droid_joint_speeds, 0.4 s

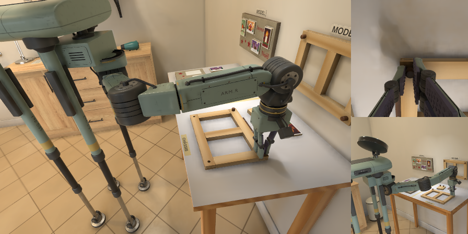R joints 64 101 -88 77 100 -94 -89, 771 -248 36, 0 0 -100, -97 -23 0, 11. Torso joints 560. Base. Camera 598 -685 478, -16 80 -58, 99 12 -10

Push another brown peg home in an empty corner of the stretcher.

[0.00, 0.00, 0.00, 0.00, 0.00, 0.00, 0.00, 0.82, 0.001, 0.000, 0.000, 0.000]
